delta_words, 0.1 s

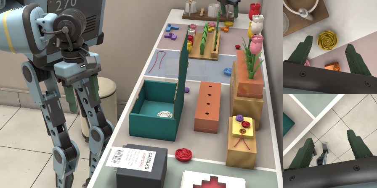R -151 525 843, 10 99 -10, -68 0 -74, 66. L 456 632 1871, 23 95 19, 67 -1 -74, 65. Base. Camera 1547, 0 51 86, 100 0 0

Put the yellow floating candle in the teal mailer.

R left 1 L right 2 down 4 near 1 tipaway 0 B500500500
